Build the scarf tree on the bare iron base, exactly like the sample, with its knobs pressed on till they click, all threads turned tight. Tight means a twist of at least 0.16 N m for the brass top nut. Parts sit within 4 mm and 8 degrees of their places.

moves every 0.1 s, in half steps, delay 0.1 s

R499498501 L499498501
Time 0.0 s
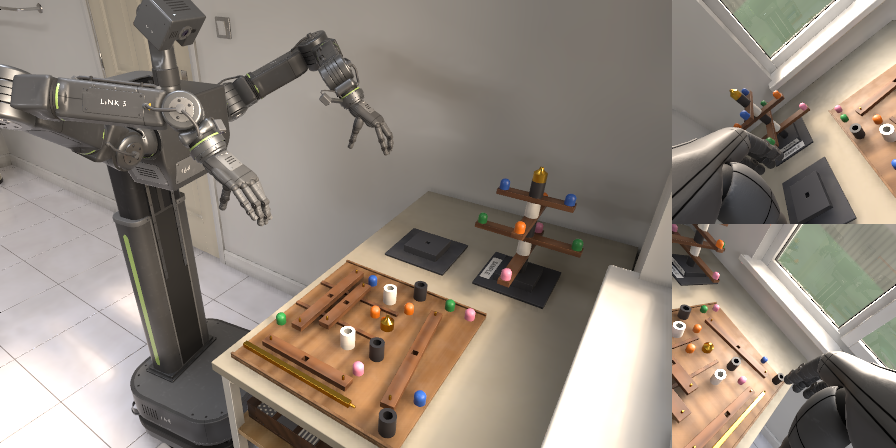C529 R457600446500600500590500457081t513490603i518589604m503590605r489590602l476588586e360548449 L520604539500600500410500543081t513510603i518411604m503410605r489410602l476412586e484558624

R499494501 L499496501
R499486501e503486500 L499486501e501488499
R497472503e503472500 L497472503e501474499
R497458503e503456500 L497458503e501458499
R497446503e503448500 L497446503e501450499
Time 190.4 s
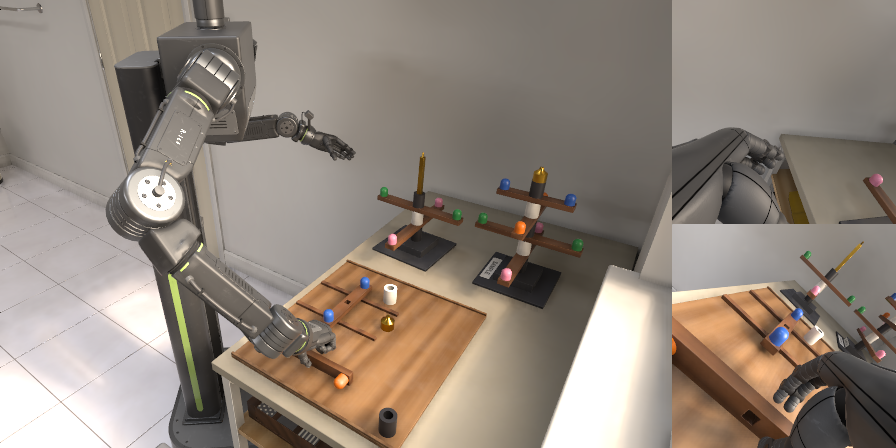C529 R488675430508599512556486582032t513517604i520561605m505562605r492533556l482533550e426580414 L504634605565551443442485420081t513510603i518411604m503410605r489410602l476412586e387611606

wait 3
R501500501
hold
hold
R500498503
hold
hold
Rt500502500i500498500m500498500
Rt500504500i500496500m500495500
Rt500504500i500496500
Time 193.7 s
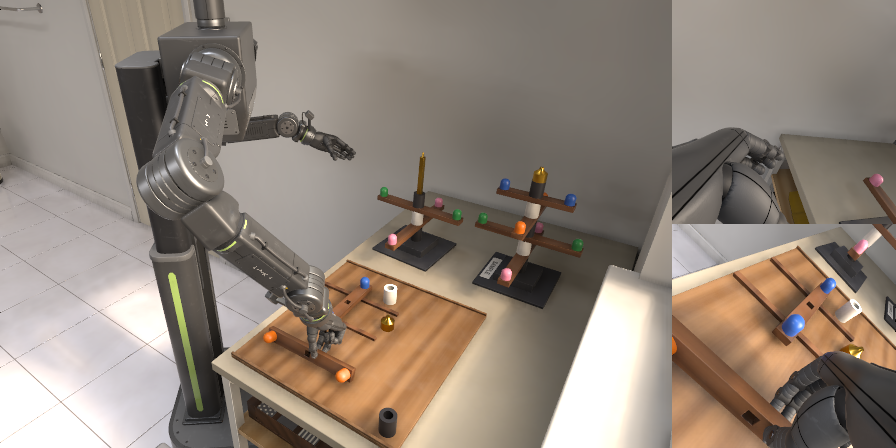C529 R490675433484596477553528580009t513527604i519549605m505549605r492533550l482533545e444568409 L505634605565551443442485420081t513510603i518411604m503410605r489410602l476412586e387611606

R511504512458502526500
R511506512458500526500
R511506512460500524500
R508502509470500518500r499501499l500501499
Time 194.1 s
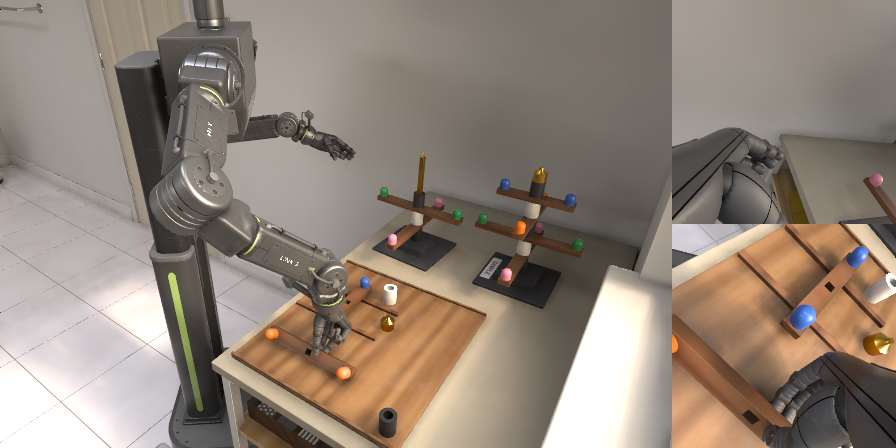C529 R491676434468582453546557568009t513527604i519549605m505549605r492534548l482534543e447580413 L504634605565551443442485420081t513510603i518411604m503410605r489410602l476412586e387611606

R503500506
hold
hold
hold
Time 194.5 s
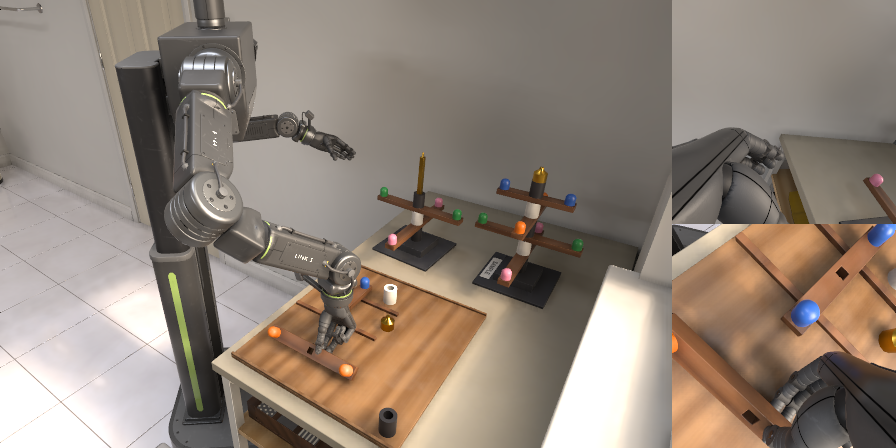C529 R492676435463575445543566562009t513527604i519549605m505549605r491535547l482535543e448583415 L505634605565551443442485420081t513510603i518411604m503410605r489410602l476412586e387611606

Rr500501500
hold
R500498503t501509498i500496499m500496498
R503496506t501500500i500499500m500499500r500499500
R504494510t500499500i500501500m500501500r500499500
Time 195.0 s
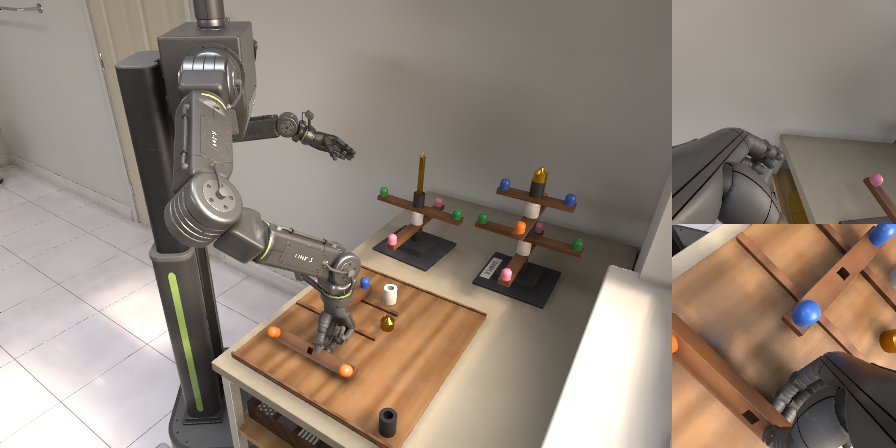C529 R492676435463575445542566562010t513526605i520549605m505549606r491535547l482535542e448583415 L504634605565551443442485420081t513510603i518411604m503410605r489410602l476412586e387611606

R507492513t500499500i499502500m500502500
R507490513503500497500t500499500i500503500m500503500
R505490511509500495500t500498500i500503500m500503500
R504488507514502492500t500492500i500508500m500510500r500500503l500498502
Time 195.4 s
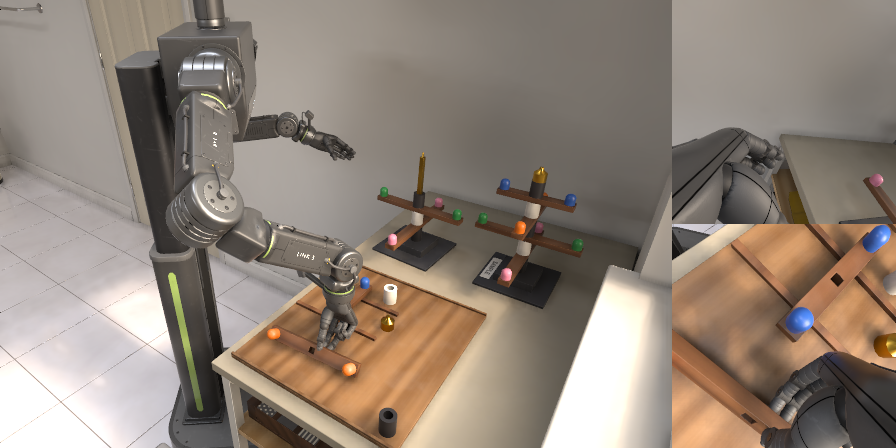C529 R493674436464576446543565563014t513525605i519552605m505552606r492535547l482535542e448584415 L504634605565551443442485420081t513510603i518411604m503410605r489410602l476412586e387611606

R500486503520504492500t500487500i500513500m500514500r500499503l500498504
R499484499527506491500t500486500i500515500m500515500r500499506l500499503
R496482496536506491500t499491500l501500505
R492482494541508488500
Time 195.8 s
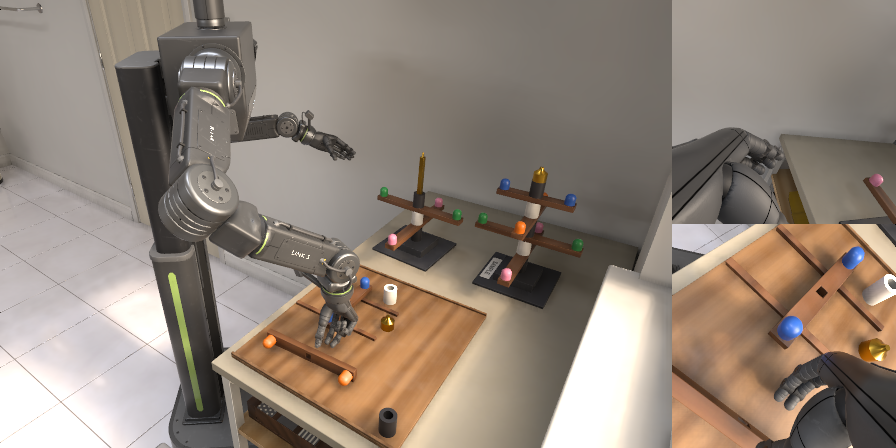C529 R493673437467584457547554569041t513512605i520566605m505566606r492534552l482533546e447579413 L504634605565551443442485420081t513510603i518411604m503410605r489410602l476412586e387611606

R490482493544508489500r500500502
R490484493544508489500
R490486490544506489500m500500499r500500502l500500501
R490488490544506489500
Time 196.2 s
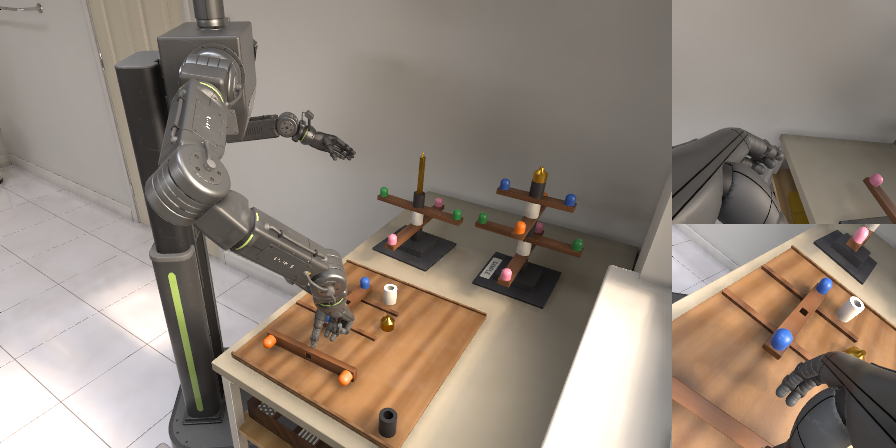C529 R492670437472595484553529580047t512509605i520569605m505569606r492533555l482533549e445569409 L504634605565551443442485420081t513510603i518411604m503410605r489410602l476412586e387611606

R490490490544504489500
R492492491543504490500
R492492494536502491500
R494494497526502492500
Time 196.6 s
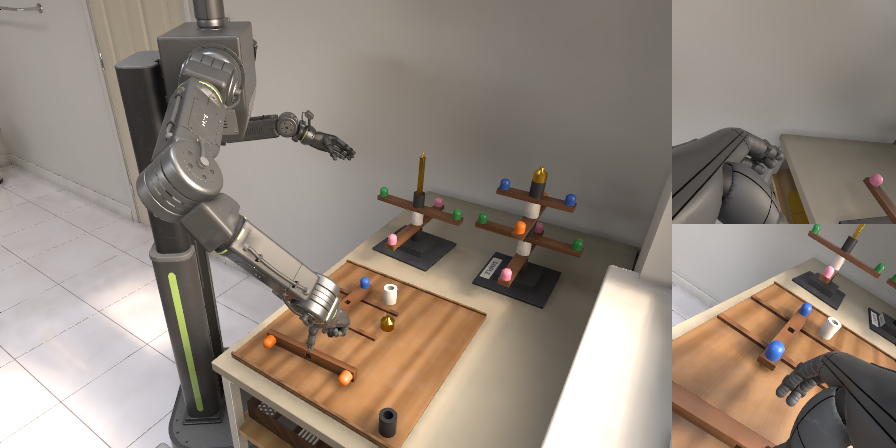C529 R491669436476597506556508583047t512509605i520569605m505569605r492533556l482533550e443568409 L504634605565551443442485420081t513510603i518411604m503410605r489410602l476412586e387611606

hold
hold
hold
hold
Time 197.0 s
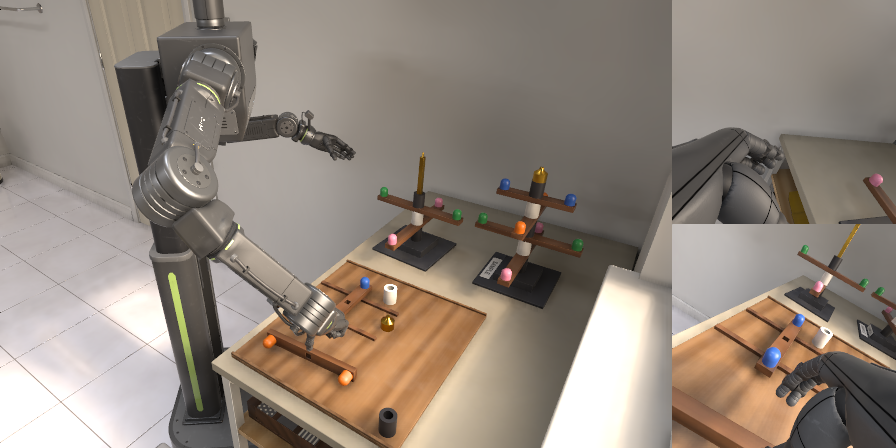C529 R490668435479597514557500582047t512509605i520569605m505569605r492533556l482533550e441571409 L504634605565551443442485420081t513510603i518411604m503410605r489410602l476412586e387611606

hold
hold
R497500503
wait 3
R497500497499498490500t500502499i500497500m500498500
R495500491498498480500t500504499i500495500m500495500
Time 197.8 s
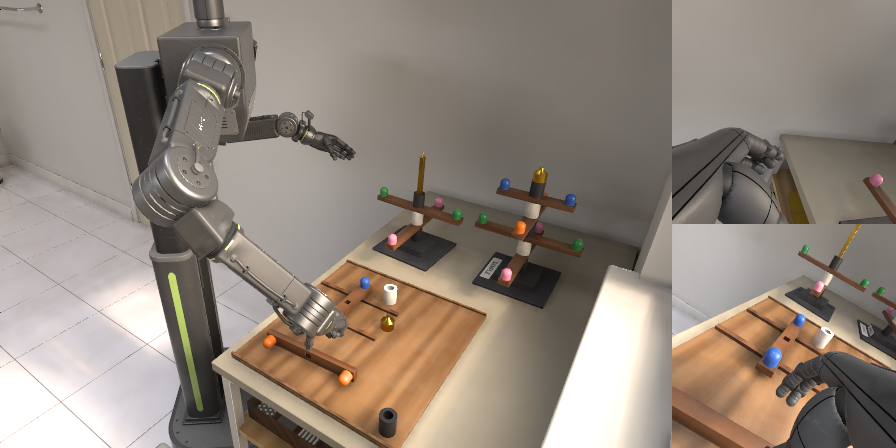C529 R490668436479597514556500583047t512509605i520569605m505569605r492533556l482533550e440571409 L504634605565551443442485420081t513510603i518411604m503410605r489410602l476412586e387611606

R493502487495496472500t500505500
R493504484494496467500t500505500i500496500m500495500e458508502
R493514484494498467500t500505500m500499500r500500499e442532511
R493524484497500470500t500501500m500499500r500501500e436550519
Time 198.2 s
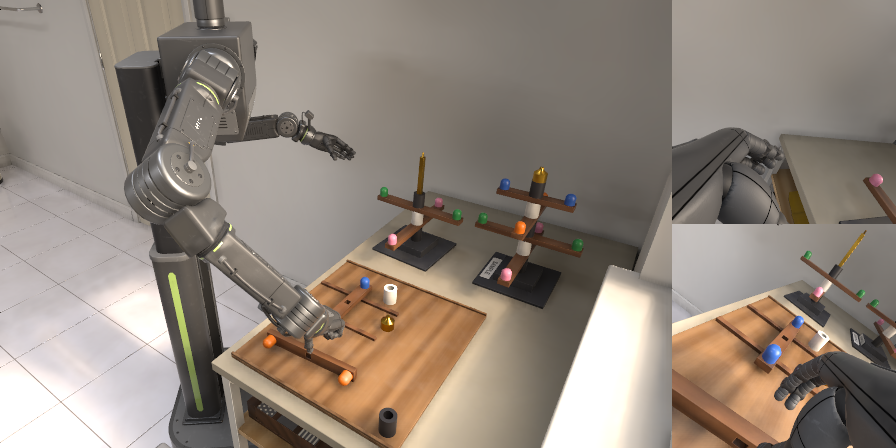C529 R490669434493599512554494584037t512514604i520564605m505564605r492533556l482533550e437570409 L504634605565551443442485420081t513510603i518411604m503410605r489410602l476412586e387611606

R495532489498500480500t500503500i500498500m500498500e455552523
R496534496t500499500i501500500m500499500
R499526501
Rt500499500i500501500
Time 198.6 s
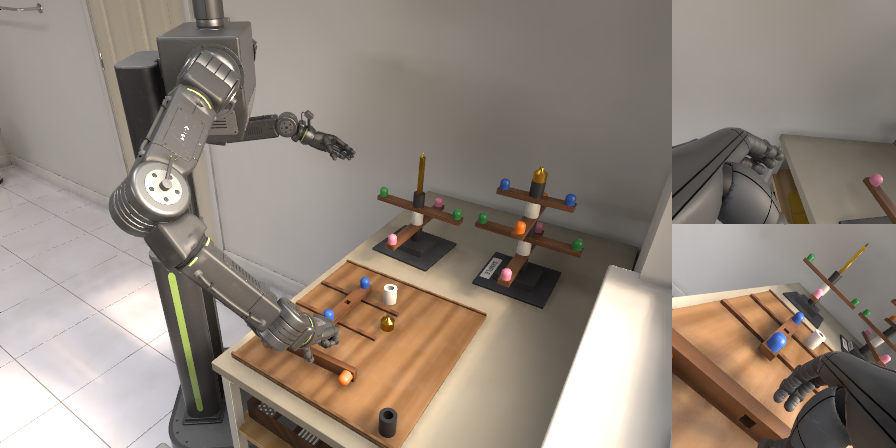C529 R489674431506599511553488584033t512517604i520562605m505562605r492534556l482533550e429579413 L504634605565551443442485420081t513510603i518411604m503410605r489410602l476412586e387611606

Rr500499500
hold
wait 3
R501498499
hold
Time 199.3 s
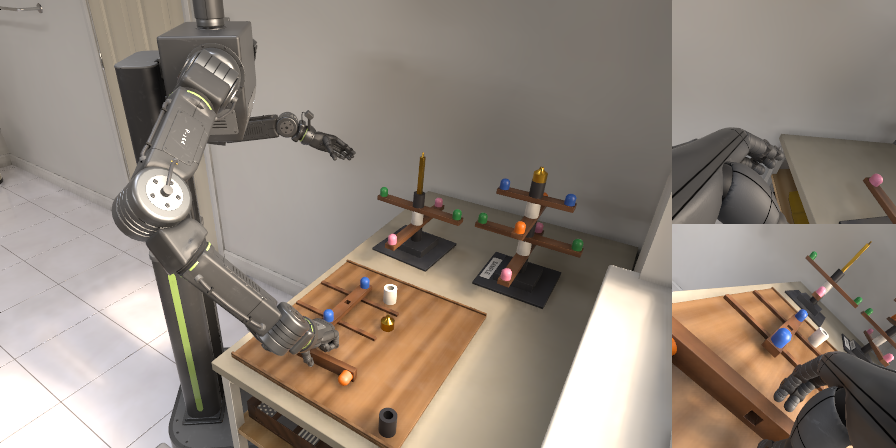C529 R489676431506599511553488584034t512516604i520563605m505562605r492533556l482533550e429580413 L504634605565551443442485420081t513510603i518411604m503410605r489410602l476412586e387611606

hold
hold
hold
Rt500505500i500495500m500496500
hold
